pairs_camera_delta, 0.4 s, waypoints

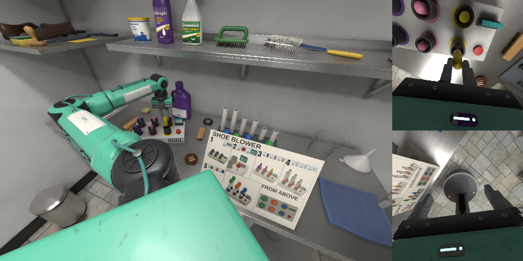R 422 185 245, 0 76 65, 42 59 -69, 110. L -186 -82 822, 0 76 65, 100 -2 3, 20. Base. Head 65 40. Camera 658, 0 -76 -65

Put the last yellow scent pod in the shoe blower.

R: position x=+0 y=+0 z=+0 rotation rx=+0.1 ry=+0.0 rz=+0.0 | L: position x=+0 y=+31 z=+26 rotation rx=+0.2 ry=+0.5 rz=-0.7 grip=-20 | base forward=+0 left=+0 turn_left=+0.0
